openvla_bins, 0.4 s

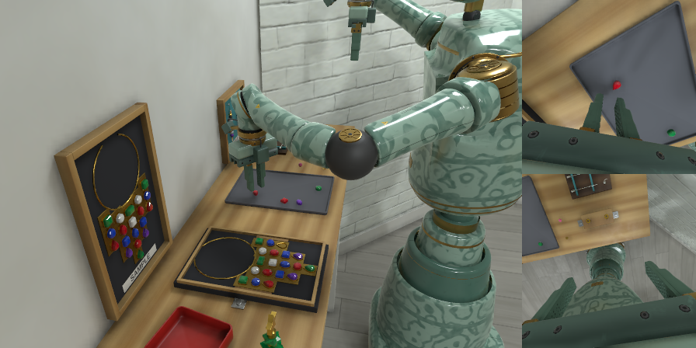R 269 -349 1125, 4 87 49, 25 -48 84, 110. L -13 25 997, 5 88 48, 83 -30 46, 20. Base. Camera 558, -4 -87 -49

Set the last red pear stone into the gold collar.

128 128 128 128 128 128 255 126 131 146 129 144 137 46 128 128 128
